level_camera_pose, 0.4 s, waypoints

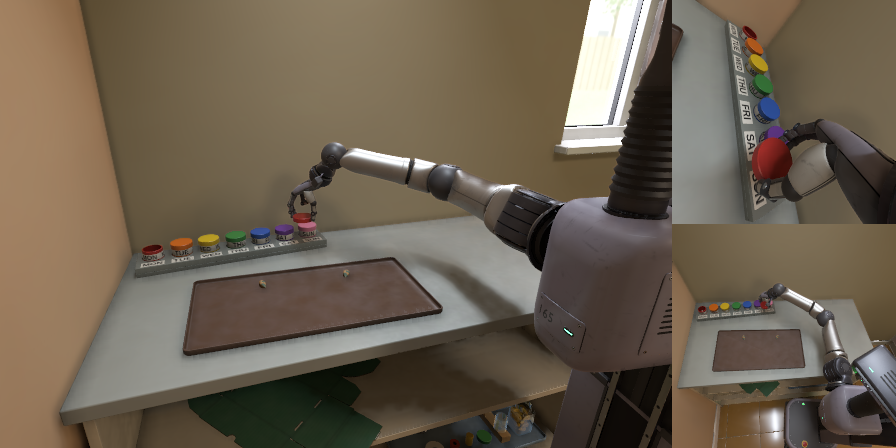R -94 348 1011, 1 100 -1, -87 1 50, 53, tips 13 7 104, 20 72 106, 5 72 105, -9 36 47. Base. Camera 461, 0 35 94, 100 0 0
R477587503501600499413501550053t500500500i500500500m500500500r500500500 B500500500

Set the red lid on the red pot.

R465587513500600500432500573038t500511500i499495500m500493499
